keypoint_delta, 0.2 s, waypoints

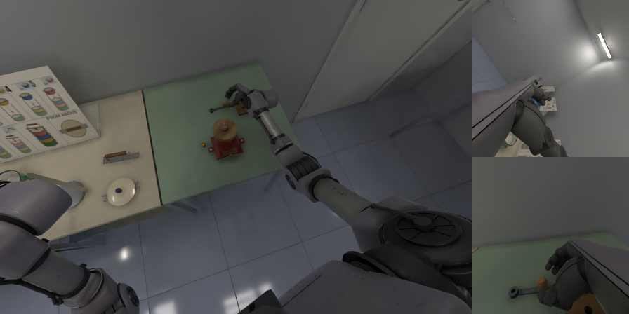R -34 709 557, -69 72 -3, -5 0 100, 36, tips 15 21 124, 23 72 126, 5 72 125, -11 40 66, -27 38 60. L -548 302 101, -70 -9 71, 72 -9 69, 96, tips 15 12 123, 26 -105 124, 5 -106 125, -16 -106 122, -40 -102 103. Base. Camera 754, 0 93 36, 100 0 0

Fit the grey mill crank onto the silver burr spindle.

R487517499500500504500500495t499500500i500498500m500499500r500500500l500500500 L500500500 B500500500
